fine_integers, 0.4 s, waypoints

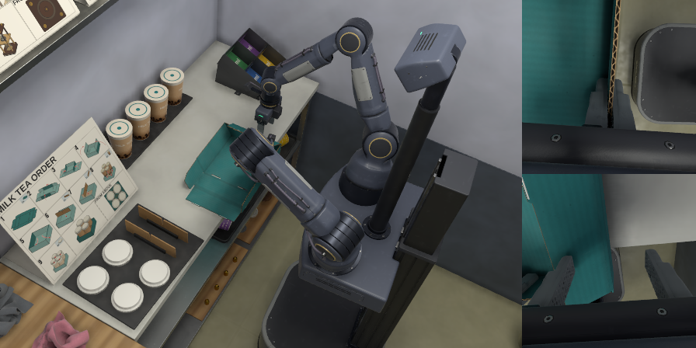R 450 -224 111, 0 0 -100, -7 -100 0, 73. L 388 -77 21, -1 -25 -97, -100 5 -1, 2. Base. Camera 6 1114 1564, 20 -60 -77, -91 -41 9
45025,-22401,11096,31352,-1067,50,7296,38849,-7720,2056,20269,-21409,2708,244,0,0,0

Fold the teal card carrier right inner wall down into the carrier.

45065,-22291,5664,31422,-1078,89,5581,38732,-7944,2052,20124,-21447,2588,3,-9,-17,-8
